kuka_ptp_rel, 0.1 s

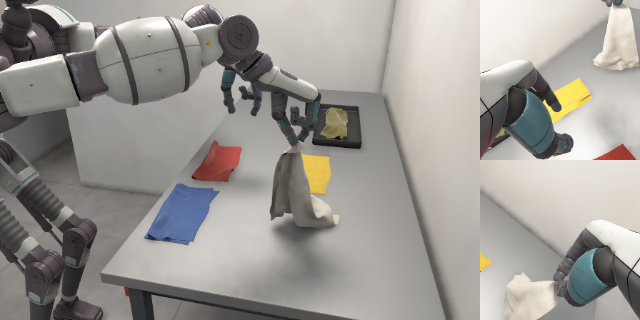R joints 125 38 -86 77 71 -60 33, 967 -181 1099, 10 2 -99, 98 19 10, 0, tips 18 50 151, 25 65 153, 9 56 79. L joints 117 38 -76 106 58 -86 63, 785 61 1071, 0 -1 -100, -100 5 0, 27, tips 21 -25 153, 22 -91 155, 9 -54 92. Torso joints 406. Base. Camera 1038 -982 1435, -22 87 -44, 97 24 0

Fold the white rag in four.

R: PTP_REL {A1 0.18, A2 -0.30, A3 -0.12, A4 0.25, A5 -0.86, A6 -0.78, A7 2.19}
L: PTP_REL {A1 -0.16, A2 0.41, A3 0.12, A4 0.21, A5 0.31, A6 0.26, A7 -0.55}
